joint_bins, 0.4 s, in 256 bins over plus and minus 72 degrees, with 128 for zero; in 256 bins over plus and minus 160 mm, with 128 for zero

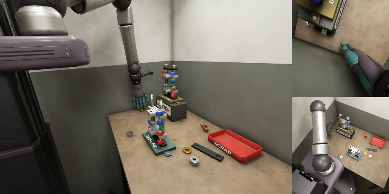R joints -36 74 6 90 127 0 15, 454 369 86, 28 76 -59, -10 -59 -80, 28, tips 55 104 75, 26 144 97, 4 150 107, -17 142 101, -40 121 88. Torso joints 902. Base. Camera 165 -512 372, 33 89 -30, 93 -36 -6

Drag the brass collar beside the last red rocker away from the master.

118 126 121 136 134 136 133 75 128 128 128 128 128 128 128 128 127 128 128 128 128 128 128 128 128 128 128
